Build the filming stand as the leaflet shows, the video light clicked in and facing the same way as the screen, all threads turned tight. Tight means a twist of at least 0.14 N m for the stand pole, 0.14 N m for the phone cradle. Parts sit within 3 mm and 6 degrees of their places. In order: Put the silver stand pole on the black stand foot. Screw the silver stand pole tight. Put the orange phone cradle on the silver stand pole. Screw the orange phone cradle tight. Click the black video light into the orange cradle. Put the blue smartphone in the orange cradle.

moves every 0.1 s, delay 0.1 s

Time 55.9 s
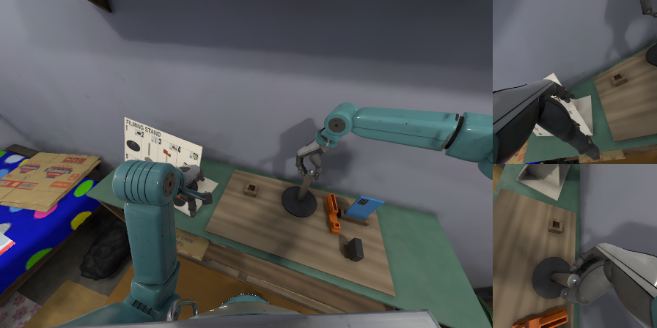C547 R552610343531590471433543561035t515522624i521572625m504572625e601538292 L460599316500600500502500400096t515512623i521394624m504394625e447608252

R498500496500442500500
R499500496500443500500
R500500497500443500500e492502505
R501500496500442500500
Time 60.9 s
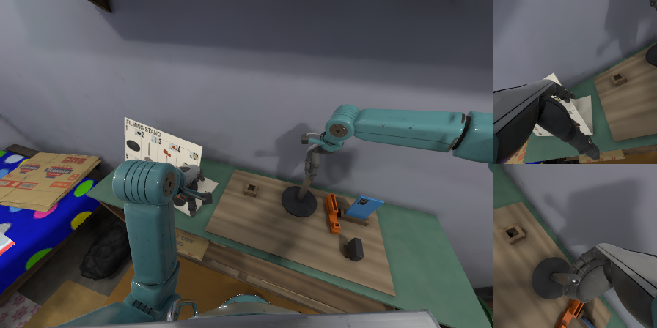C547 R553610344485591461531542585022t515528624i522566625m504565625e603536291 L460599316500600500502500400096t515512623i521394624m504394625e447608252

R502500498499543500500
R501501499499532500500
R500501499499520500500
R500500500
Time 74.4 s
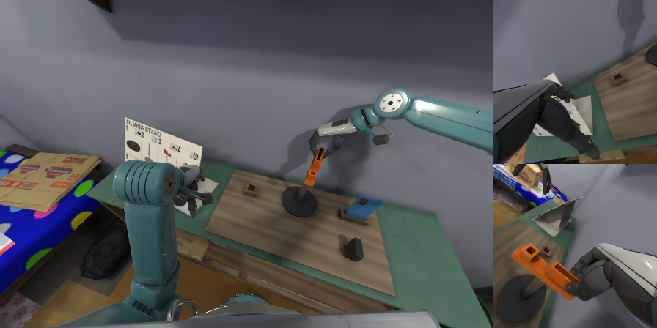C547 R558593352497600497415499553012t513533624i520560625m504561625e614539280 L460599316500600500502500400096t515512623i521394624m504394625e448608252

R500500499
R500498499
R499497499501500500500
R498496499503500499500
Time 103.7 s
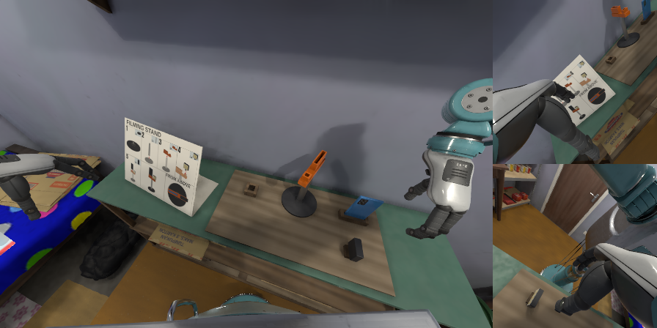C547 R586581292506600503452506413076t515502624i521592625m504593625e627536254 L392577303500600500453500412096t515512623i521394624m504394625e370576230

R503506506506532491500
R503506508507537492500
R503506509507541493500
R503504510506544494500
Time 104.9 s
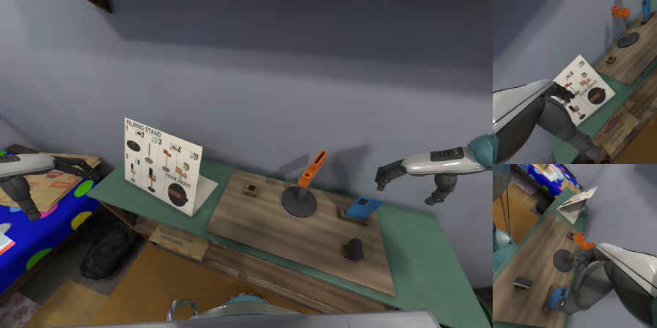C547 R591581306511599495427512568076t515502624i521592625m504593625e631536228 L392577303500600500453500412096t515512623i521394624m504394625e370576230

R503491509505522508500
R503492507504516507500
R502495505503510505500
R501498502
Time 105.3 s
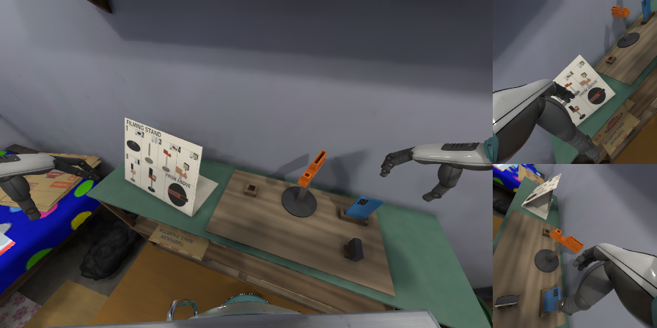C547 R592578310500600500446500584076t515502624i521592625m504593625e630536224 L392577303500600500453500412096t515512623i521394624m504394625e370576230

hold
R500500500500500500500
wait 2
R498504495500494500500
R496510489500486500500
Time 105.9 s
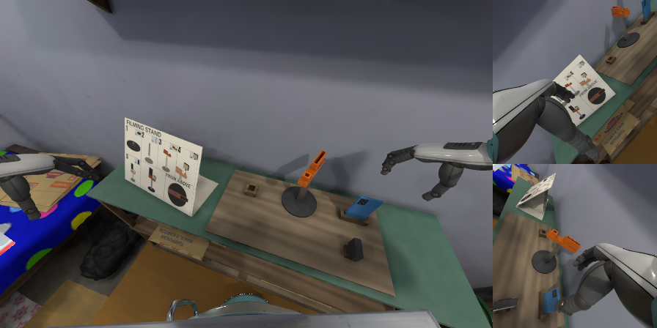C547 R592578309500600500444500583076t515502624i521592625m504593625e630536223 L392577303500600500453500412096t515512623i521394624m504394625e370576230

R494516482500478500500
R493520477500471500500
R492525472500464500500
R491529471500459500500
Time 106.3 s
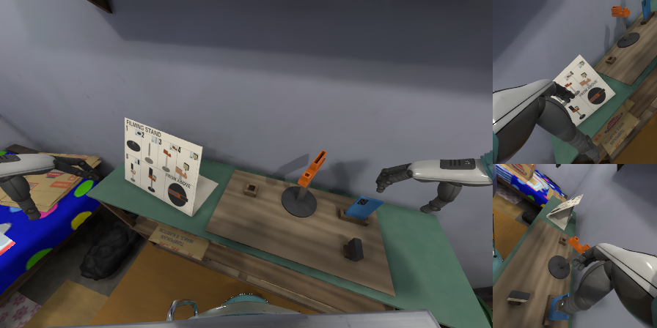C547 R589586300500600500416500554076t515502624i521592625m504593625e630536221 L392577303500600500453500412096t515512623i521394624m504394625e370576230

R491530473500457500500
R493529476500456500500
R494529481500456500500
R495530486500457499500
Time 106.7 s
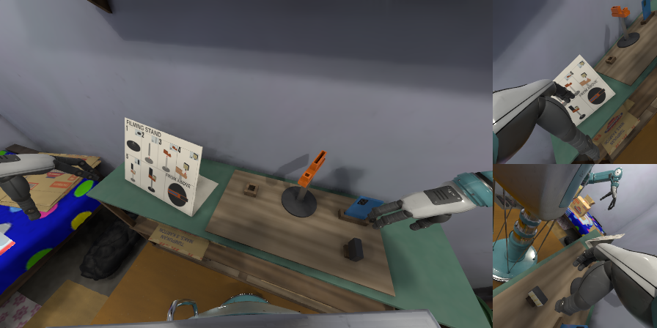C547 R585599289499600500400499493076t515502624i521592625m504593625e631537229 L392577303500600500453500412096t515512623i521394624m504394625e370576230

R497530492500457499500
R499530497500457500500
R501530503500457500500
R502530507500458499500
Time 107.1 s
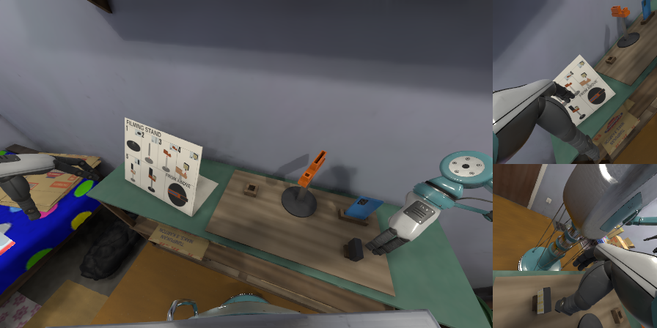C547 R585612288499600500424500435076t515502624i521592625m504593625e629541247 L392577303500600500453500412096t515512623i521394624m504394625e370576230

R503531508500463499500e488511542
R503531507500469500500
R502528505501477500500
R501525503501485499500
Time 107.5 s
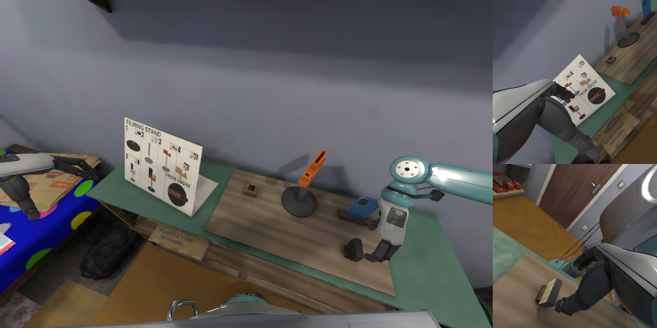C547 R586624290499600500461499408076t515502624i521592625m504593625e625545261 L392577302500600500453500412096t515512623i521394624m504394625e370576230

R500519502501492499500
R500513501500496500500
R500507500
R500504500
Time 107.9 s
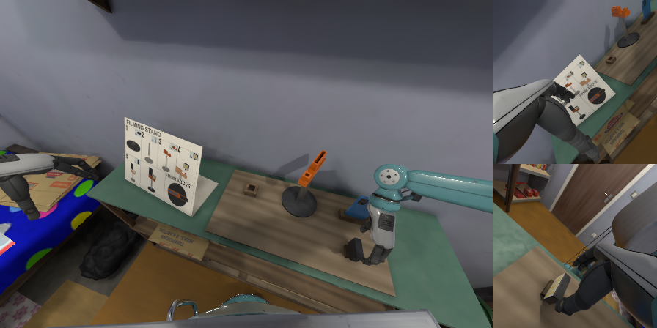C547 R586631291499600500469500405076t515502624i521592625m504593625e623548265 L392577302500600500453500412096t515512623i521394624m504394625e370576230

hold
hold
hold
R501506500
R501513500
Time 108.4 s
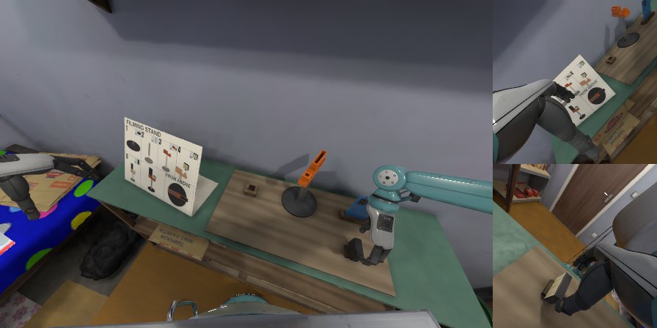C547 R586631291500600500469500405076t515502624i521592625m504593625e622549265 L392577302500600500453500412096t515512623i521394624m504394625e370576230

R500518500500500499500
R500519500
R500516500
R500511500
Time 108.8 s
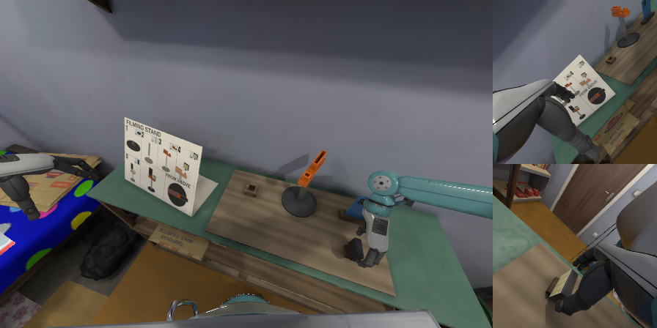C547 R586639291500600500469500405076t515502624i521592625m504593625e621552267 L392577302500600500453500412096t515512623i521394624m504394625e370576230

R500507500
R500504501
hold
hold
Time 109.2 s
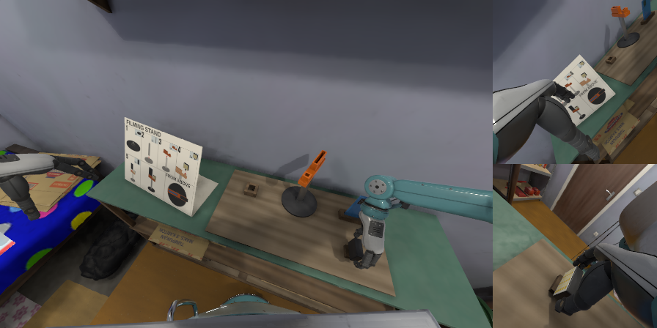C547 R586641291500600500469500405076t515502624i521592625m504593625e620553268 L392577302500600500453500412096t515512623i521394624m504394625e370576230

hold
Rt500507500i500493500m500495500
hold
Ri500493500m500495500
Rt500505500i500494500m500495500
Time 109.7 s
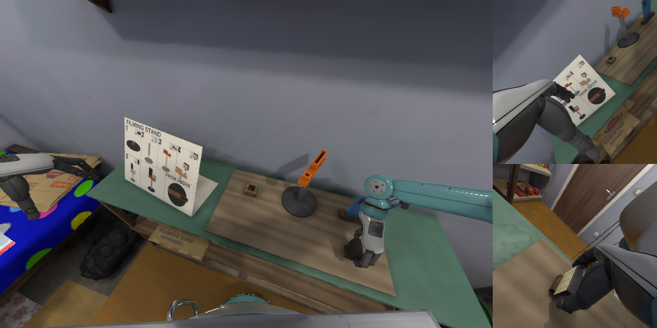C547 R586641291500600500469500405064t515508624i521585625m504588625e620553268 L392577302500600500453500412096t515512623i521394624m504394625e370576230

Rt500505500i500494500m500495500
Rt500505500i500494500m500495500
Rt501500500i500499500m500495500
Rm500495500
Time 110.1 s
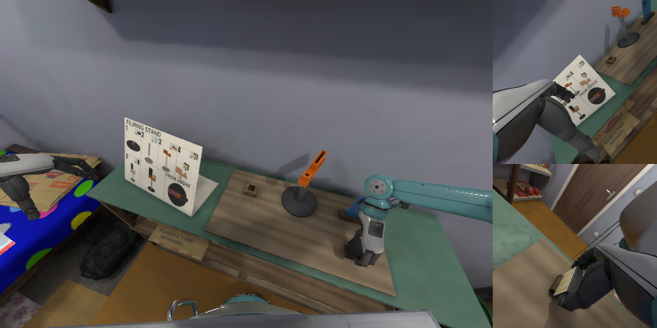C547 R586641291500600500469500405057t515510624i521582625m504583626e620553268 L392577302500600500453500412096t515512623i521394624m504394625e370576230

Rt501507500i500496500m500498499
Rt501524498i500486499m500494499
R500501500t502538492i499476496m500489497
Rt503541489i499473494m500487497
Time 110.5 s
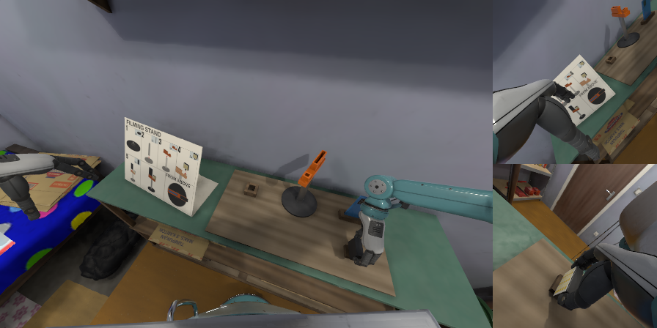C547 R586641291500600500469500405054t515512625i521581625m504582625e620553268 L392577302500600500453500412096t515512623i521394624m504394625e370576230

R500496499t503541488i499472493m500485496
R500487499
R499476501500503500500
R497467503500507500500
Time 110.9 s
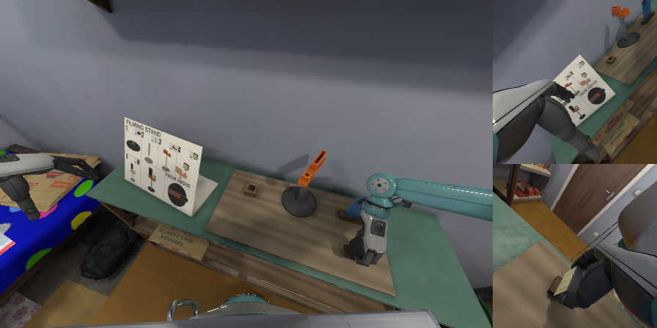C547 R586636291501600500467500406053t515513624i521581625m504582625e622550266 L392577302500600500453500412096t515512623i521394624m504394625e370576230

R492462507500517500500
R487463513500530500500
R484467517500539501500e508486485
R482473517500542501500
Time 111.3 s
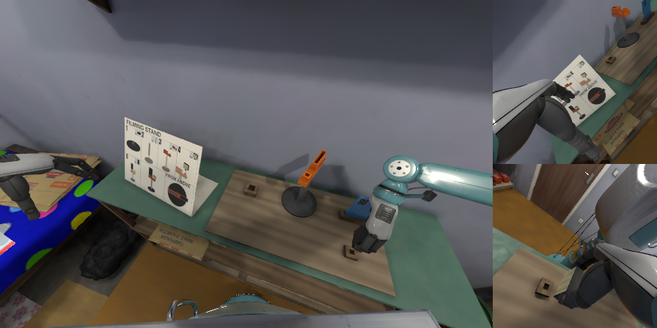C547 R581621296501600500434501425053t515513624i521581625m504581625e625545260 L392577302500600500453500412096t515512623i521394624m504394625e370576230

R482477517500542500500
R482478517500542500500
R482478518500542501500
R482478518500542501500
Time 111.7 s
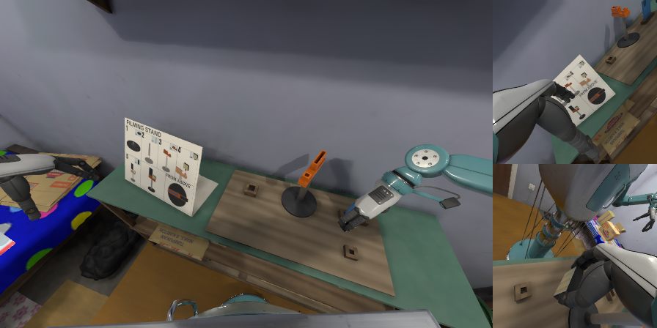C547 R574611303501600500403501478053t515513624i521581625m504581625e628542253 L392578303500600500453500412096t515512623i521394624m504394625e370576230

R483478517500542501500
R482478517501542501500
R482479517501541500500
R483479516500540500500
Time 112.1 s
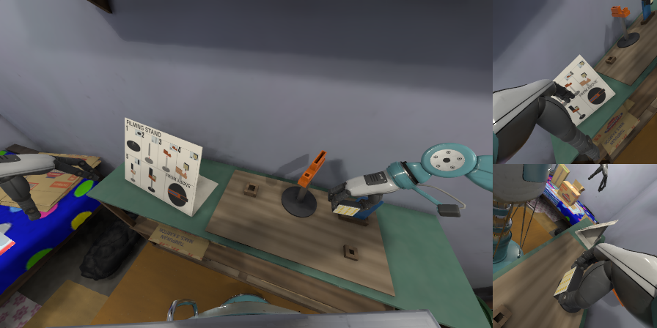C547 R566602311501600499407501538053t515513624i521581625m504581625e629540247 L392578303500600500453500412096t515512623i521394624m504394625e370576230

R483480516500539501500
R483480516501538501500
R483480515500539500500
R483479516500541500500e492495530
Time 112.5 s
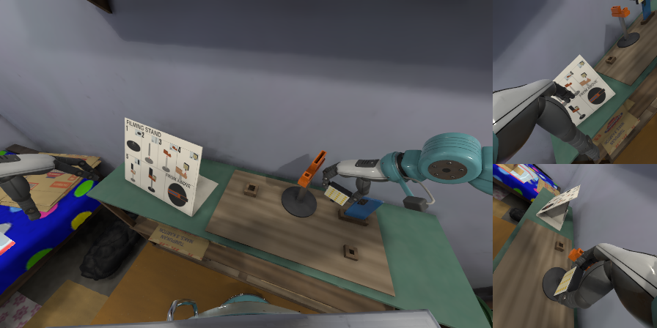C547 R559594317501600499442501581053t515513624i521581625m504581625e628539251 L392577303500600500453500412096t515512623i521394624m504394625e370576230

R482478518501542501500
R482477518501542501500
R482478518500543500500
R482479518500543500500
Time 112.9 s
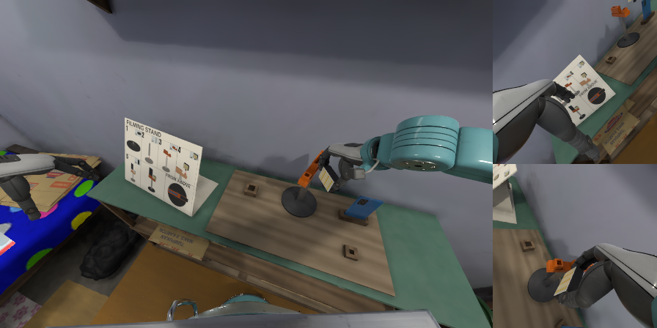C547 R552585325500600499499501600053t515513624i521581625m504581625e620537271 L392577303500600500453500412096t515512623i521394624m504394625e370576230

R482480517500542500500e458487555
R484485514500537500500
R486490512499531499500e462485535
R490498509499524499500e470486524
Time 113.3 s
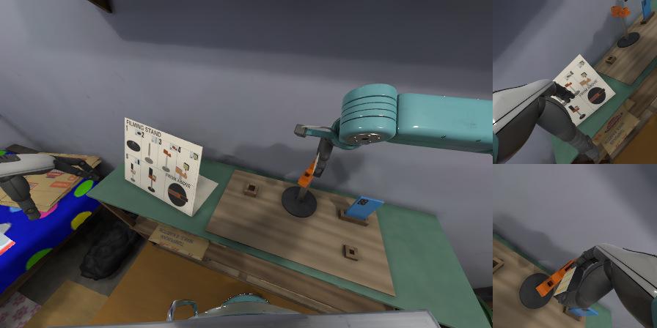C547 R545578331499600500551500586053t515513624i521581625m504581625e604532290 L392577303500600500453500412096t515512623i521394624m504394625e370576230

R493504507500517499500e479488515
R496508504500510500500e488494508
R498508502500505500500e494497504
R499506500500502500500e496496502
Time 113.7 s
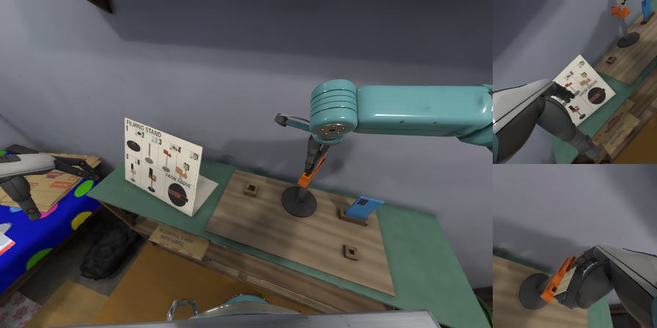C547 R543580333500600500565500576053t515513624i521581625m504581625e597528295 L392578303500600500453500412096t515512623i521394624m504394625e370576230

R500504500e498493500
Re500494499
R500500500
Re499496500
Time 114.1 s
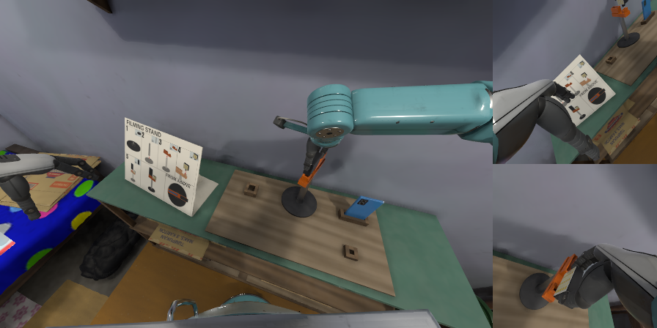C547 R543581333500600500566500575053t515513624i521581625m504581625e597526295 L392578303500600500453500412096t515512623i521394624m504394625e370576230

hold
hold
hold
R500500500
R500502500500501501500
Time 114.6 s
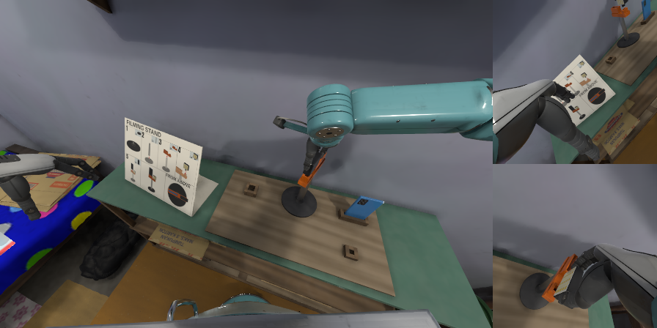C547 R543581333500600500566500575053t515513624i521581625m504581625e596525295 L392577303500600500453500412096t515512623i521394624m504394625e370576230

R500504500
R500505500499501501500
R500505500
R500505500500500500500
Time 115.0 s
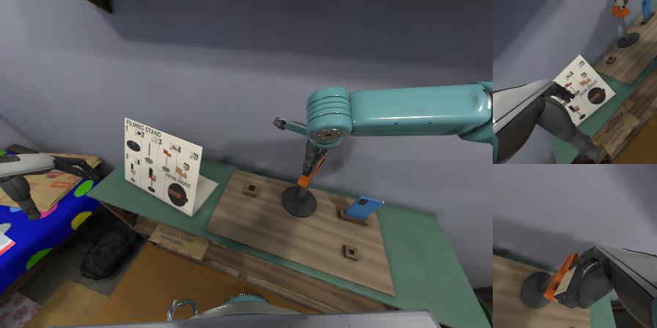C547 R543583333498600499567502574053t515513624i521581625m504581625e597527295 L392577303500600500453500412096t515512623i521394624m504394625e370576230

R500506500
R500506500t502541488m501486498
R500506500
R500506500
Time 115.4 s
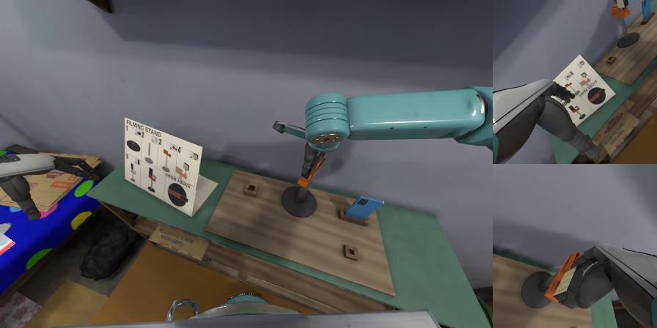C547 R543585333499600500567501575053t514513624i521581625m505582625e597528295 L392577303500600500453500412096t515512623i521394624m504394625e370576230

R500507500
R501508500
R501507500
R501509499
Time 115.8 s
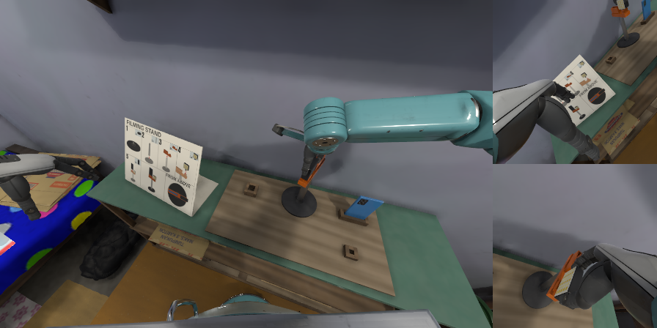C547 R543587334499600500566501575053t512513624i521580625m505582626e597529295 L392578303500600500453501412096t515512623i521394624m504394625e370576230

R501510499
R501512499t506541488i499472494m500485497
R501512500
R500500500500500500500
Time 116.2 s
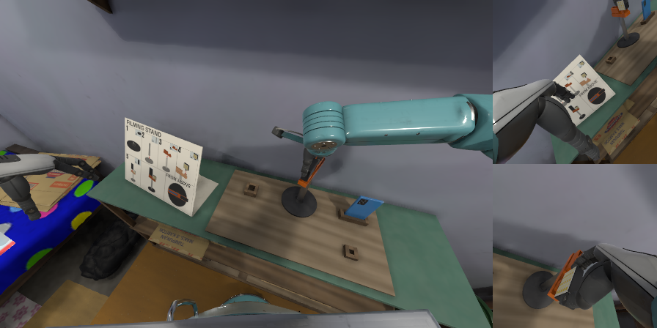C547 R543588334499600501567500575053t513512624i521580625m505581625e596530296 L392578303500600500453501412096t515512623i521394624m504394625e370576230

R501500500499500500500
hold
hold
hold
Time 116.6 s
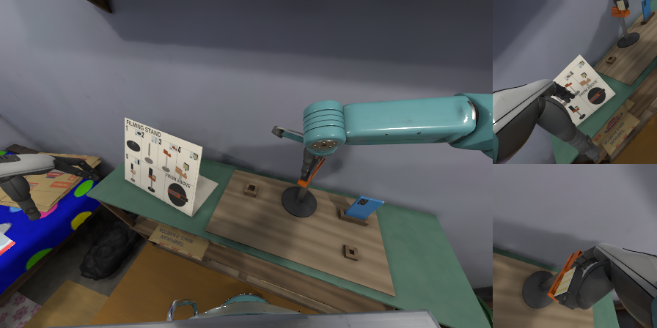C547 R543588334499600500566501575053t513512624i522580625m505582626e596529295 L392577303500600500453500412096t515512623i521394624m504394625e370576230

hold
R501500499
R501498499
hold
hold
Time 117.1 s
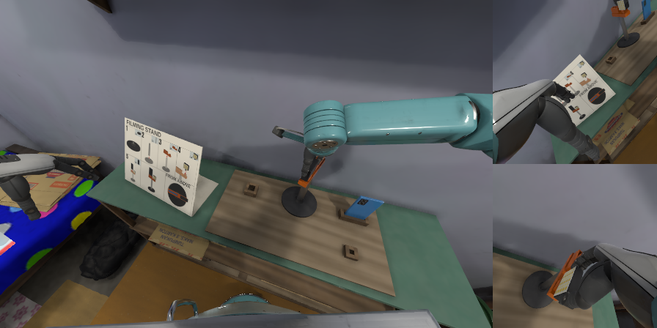C547 R543588333499600500566501575053t514512624i522580625m505582626e597529295 L392577302500600500453500412096t515512623i521394624m504394625e370576230

hold
R500499500t502522497i499486498m500492499
Rt500499500i500499500m500499500
Ri500501500m500501500
Rt500499500i500502500m500502500
Rt500499500i500502500m500502500
Rt500498500i500502500m500503500
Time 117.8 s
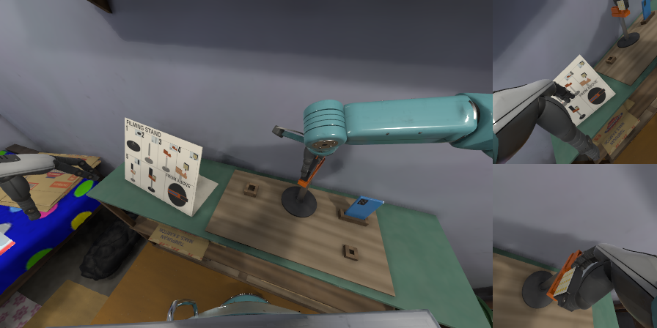C547 R543588333499600500566501575059t514509624i522583625m505584626e597529295 L392577303500600500453500412096t515512623i521394624m504394625e370576230

Rt501492500i500508500m500508500
Rt501492500i500510500m500509500
Rt501494500i499506500m499506500
Rt501499500m499501499
R500496500
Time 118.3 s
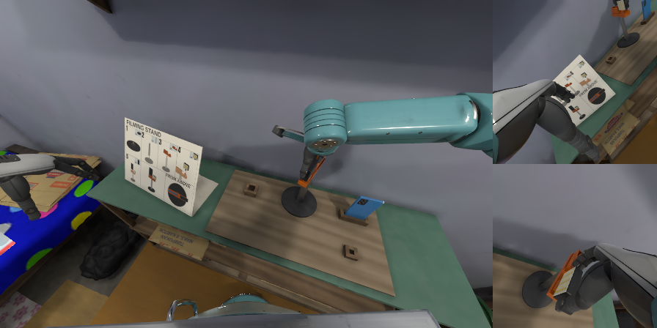C547 R543588333499600500567501575075t514502624i521592625m504592626e597529295 L392577303500600500453500412096t515512623i521394624m504394625e370576230

R500489500
R501479499
R504471499500499500500e505483493 Le500500500
R519477497500496500500e518478482
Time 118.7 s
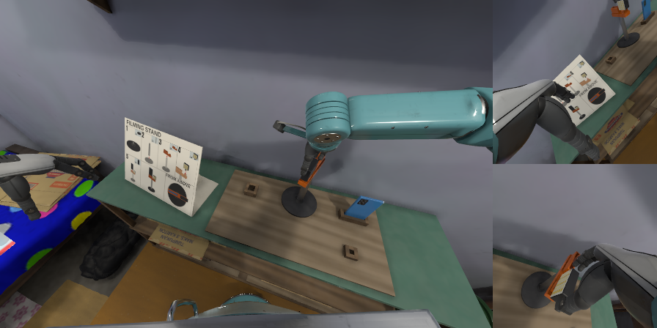C547 R543581333499600500566501575074t515502624i521591625m504591625e598525294 L392577303500600500453500412096t515512623i521394624m504394625e370576230

R540494493500492500500e539491466
R554511490500489500500
R557523490500489500500
R555528491500489499500
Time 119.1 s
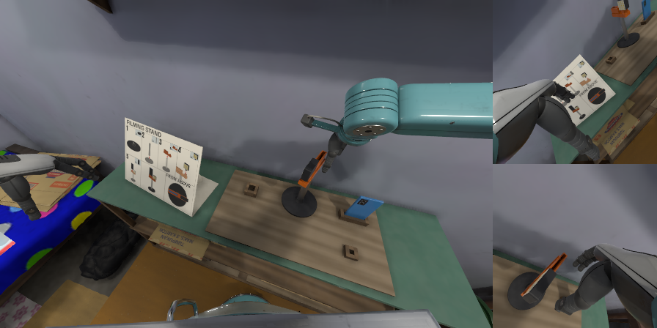C547 R561581330499600500557501582074t515502624i521591625m504591625e616527276 L392578303500600500453501412096t515512623i521394624m504394625e370577230

R554529491500489499500
R554530490500489499500
R554532490500489500500
R549532491500490500500
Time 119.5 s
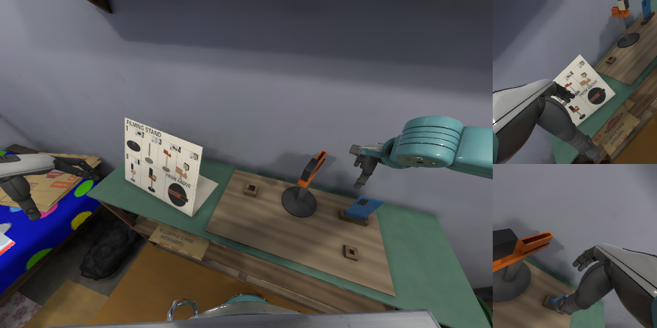C547 R584594326500600499543501590074t515502624i521591625m504591625e628536252 L392578303501600500453501412096t515512623i521394624m504394625e370577230

R540531493500492499500
R529527495501494499500
R519524497
R511519498500498500500
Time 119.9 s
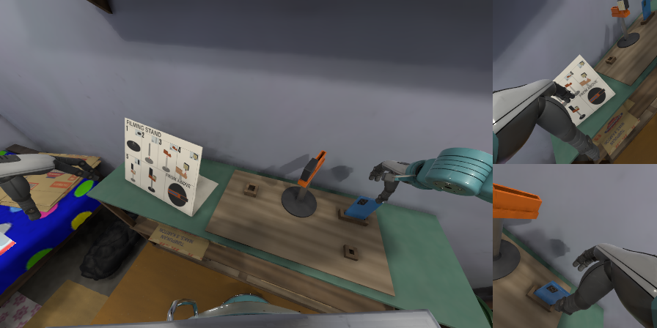C547 R599606323500600500532500595074t515502624i521591625m504591625e630539240 L392578303500600500453501412096t515512623i521394624m504394625e370576230

R505513499
R502508500
R500504500
R500502500
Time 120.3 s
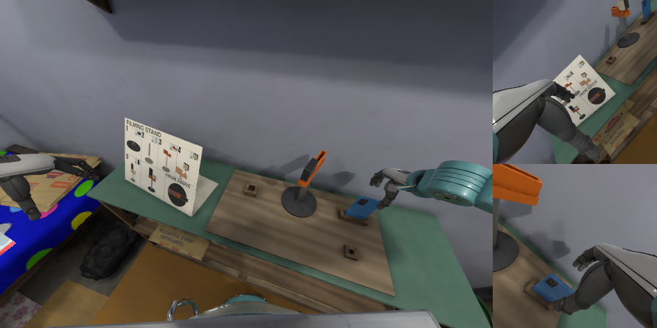C547 R601611323500600499531501595074t515502624i521591625m504591625e630540240 L392578303500600500453500412096t515512623i521394624m504394625e370576230

hold
hold
R499506500t500503500i500497500m500497500
R499514500501501501500t500508500i500492500m500491500
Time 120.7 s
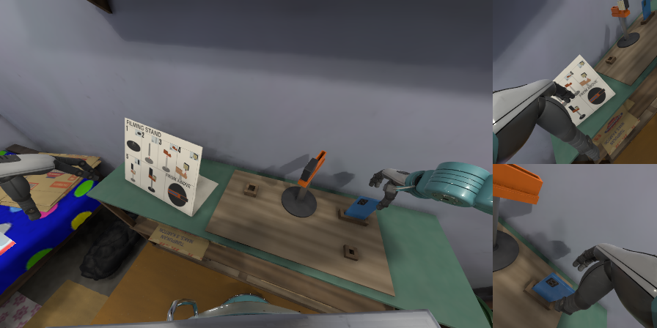C547 R601612323500600499531501595073t515503624i521591625m504591625e630540241 L392578303500600500453500412096t515512623i521394624m504394625e370576230

R499521500t500512500i500488500m500488500
R499525500t500512500i500488500m500488500
R499524500t500511500i500488500m500488500
R500520500t500510500i500488500m500488500
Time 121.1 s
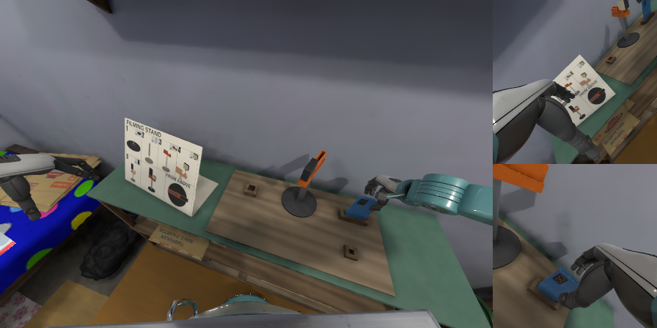C547 R601622323499600500532500595046t515516624i521577625m504577625e630541245 L392578303500600500453500412096t515512623i521394624m504394625e370576230

R500514500t500509500i500495500m500494500
R500511500t500508500i500495500m500495500
R500507500t500503500i500497500
R500504500t500499500i500499500m500500501
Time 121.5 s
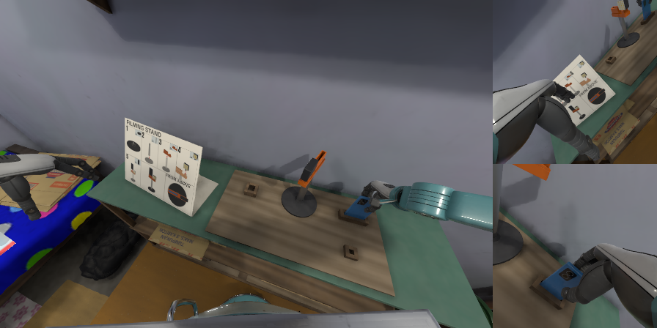C547 R601627323499600500532500595029t515525625i521569625m504569625e629542247 L392578303500600500453500412096t515512623i521394624m504394625e370576230

Rt500507498i500494498m500497499
Rt500502500i500499500m500499500
Rt500506499i500496499m500497499
Rt501511498i500493499m500496499
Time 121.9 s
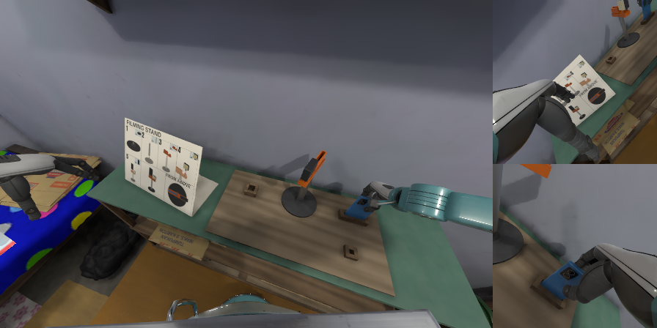C547 R601627323499600500532500595023t515528624i521566625m504567625e629542247 L392578303500600500453500412096t515512623i521394624m504394625e370576230

Rt500501500i500499500m500498500
Rt500501501i500498501m500496501
Rt499499501i500499501m500497501
Rm500496501
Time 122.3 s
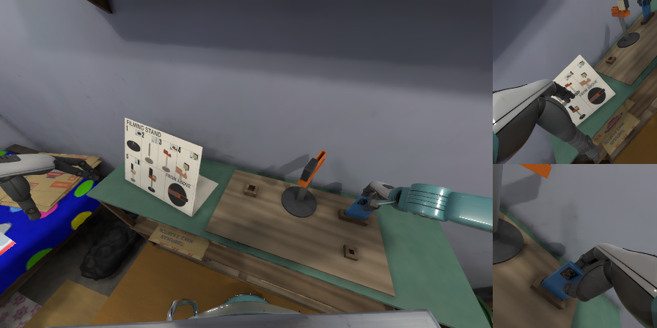C547 R601627323499600500532500595016t515532624i521562625m504563625e629542247 L392578303500600500453500412096t515512623i521394624m504394625e370576230

Rt500504500i500496500m500495500
Ri500496500m500495499
Rt500503500i500496500m500494499
Rt500503500i500495500m500495500
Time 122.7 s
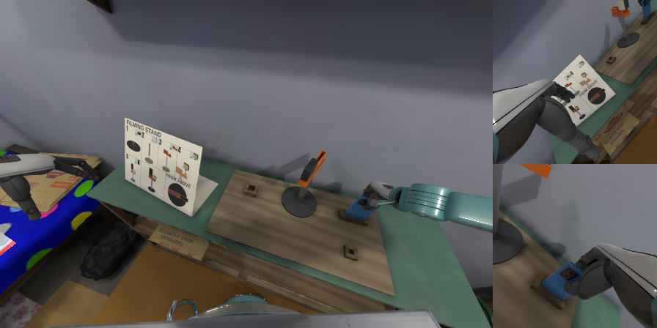C547 R601627323499600500532500595008t515535624i521558625m504557625e629542247 L392578303500600500453500412096t515512623i521394624m504394625e370576230

Rt500499500i500495500m500500501
Ri500495500m500501500
Rt500504499i500499499m500498499
Rt501509497i500498498m500496498
